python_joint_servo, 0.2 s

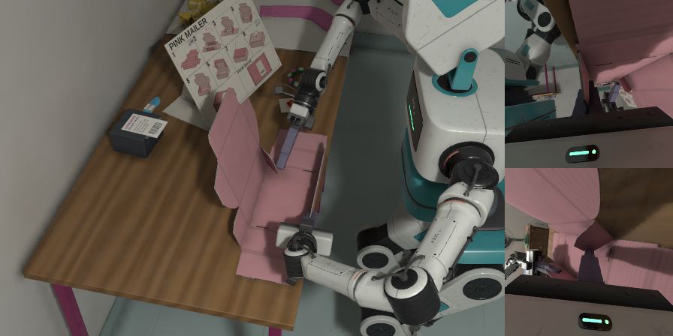R joints 103 54 -129 118 -80 10 62, 457 -70 42, 31 72 -62, -8 -62 -78, 0. L joints 87 64 -117 105 -20 48 74, 369 114 41, -13 -89 -43, 99 -14 1, 3. Torso joints 249. Base. Camera 438 1169 1247, 6 -71 -70, -100 -8 0
right.servo_j([1.802, 0.942, -2.251, 2.065, -1.403, 0.175, 1.082])
right.gripper.move(0.000)
left.servo_j([1.519, 1.122, -2.041, 1.840, -0.351, 0.838, 1.288])
left.gripper.move(0.003)
torso.move(0.249)
base.move(0.000, 0.000, 0.000)

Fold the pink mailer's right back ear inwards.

right.servo_j([1.695, 0.907, -2.150, 1.981, -1.364, 0.205, 1.023])
left.servo_j([1.490, 1.112, -2.039, 1.821, -0.336, 0.838, 1.261])
left.gripper.move(0.000)
torso.move(0.252)
